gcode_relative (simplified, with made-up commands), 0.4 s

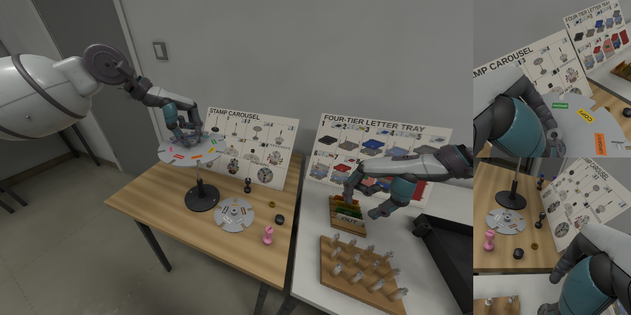R 622 -163 168, -13 8 -99, 50 86 0, 20, tips 21 30 153, 22 86 155, 9 55 92. L 605 329 265, -14 -34 -93, -93 37 0, 7, tips 23 -38 153, 24 -75 155, 8 -56 78. Base. Head 22 35. Camera 256 34 499, 76 31 -57, 38 -92 0

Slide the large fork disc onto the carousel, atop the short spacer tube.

T1 G91 G1 X0.0 Y0.0 Z0.0 A0.0 B0.0 C0.0 S20.5
T2 G91 G1 X0.0 Y0.1 Z-7.0 A0.0 B0.0 C0.0 S0.0
